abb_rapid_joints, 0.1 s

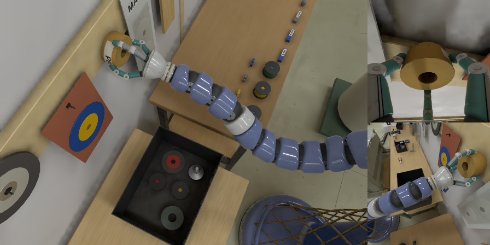R joints 17 13 -18 21 10 -9 -111, 1035 -147 595, 97 11 22, -16 95 26, 93, tips 0 -57 147, 47 25 147, -48 24 146. Torso joints 699. Camera 644 225 1284, 15 -33 -93, -90 -43 1
MoveAbsJ [16.6,12.8,-18.2,21.1,9.8,-8.9,-111.0], vmax, fine, tool0;
g_MoveTo 93.3;
Set_thumb [0.0,-57.5,146.8];
Set_index [47.0,24.8,146.5];
Set_middle [-47.7,23.7,146.5];
Set_torso [698.6];

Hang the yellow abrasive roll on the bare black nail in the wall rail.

MoveAbsJ [16.5,12.7,-18.2,21.1,10.0,-8.9,-111.1], vmax, fine, tool0;
g_MoveTo 79.6;
Set_thumb [0.0,-56.6,146.7];
Set_index [45.1,23.8,146.5];
Set_middle [-46.3,22.7,146.5];
